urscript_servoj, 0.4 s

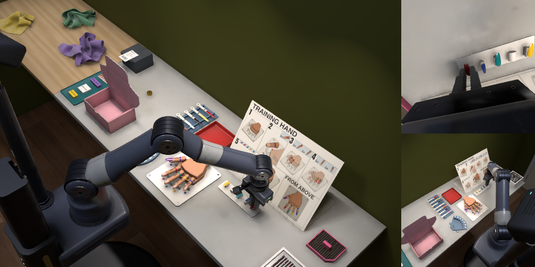R joints 41 60 53 3 69 -42, 512 -384 38, 1 5 -100, 1 100 5, 12. Torso joints 503. Base. Camera -287 -1006 1444, 46 52 -72, 75 -66 -1
servoj([0.7203, 1.0428, 0.9193, 0.0463, 1.2090, -0.7254])
rq_move(228)
set_torso([0.503])
set_base([0.000, 0.000, 0.0000])

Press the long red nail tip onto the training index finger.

servoj([0.6727, 0.8474, 1.1713, 0.0344, 1.1415, -0.6416])
rq_move(233)
